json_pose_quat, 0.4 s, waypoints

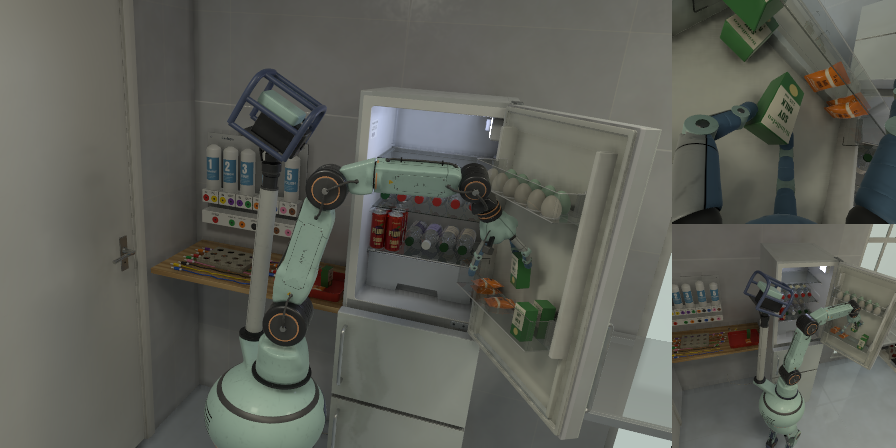R 538 -168 478, 61 -1 -79, -12 99 -11, 98, tips 0 -42 147, 97 56 127, -13 11 149. Base. Camera -271 -1164 925, 29 90 -31, 96 -28 7
{"arm": {"position": [0.538, -0.168, 0.478], "rotation": [0.320, -0.077, 0.944, -0.033], "gripper": 0.098, "thumb": [0.000, -0.042, 0.147], "index": [0.097, 0.056, 0.127], "middle": [-0.013, 0.011, 0.149]}, "base": [0.000, 0.000, 0.000]}

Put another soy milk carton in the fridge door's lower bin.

{"arm": {"position": [0.556, -0.168, 0.424], "rotation": [0.271, -0.075, 0.960, -0.022], "gripper": 0.084, "thumb": [0.000, -0.030, 0.146], "index": [0.098, 0.056, 0.126], "middle": [-0.007, -0.002, 0.145]}}
